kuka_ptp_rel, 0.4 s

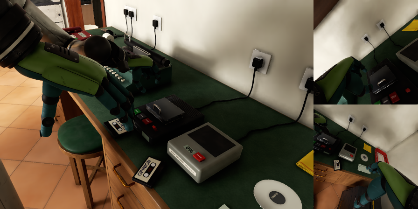R joints 67 50 -55 133 62 -88 48, 439 -130 326, 0 0 -100, 90 43 0, 96, tips 15 -12 123, 21 106 124, 4 106 125, -13 107 122, -28 104 102. L joints 17 40 -36 127 -13 -104 74, 480 290 170, 24 22 -95, -73 -60 -32, 25, tips 15 -19 124, 15 -75 125, 6 -43 74, -10 -40 66, -21 -39 60. Camera 574 -406 548, -8 83 -54, 99 11 2

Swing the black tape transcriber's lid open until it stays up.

R: PTP_REL {A1 -0.03, A2 0.07, A3 0.03, A4 0.02, A5 0.02, A6 0.04, A7 -0.04}
L: PTP_REL {A1 -1.48, A2 -2.41, A3 -2.31, A4 -6.36, A5 -4.50, A6 5.16, A7 3.43}
L: GRIP(25.6)
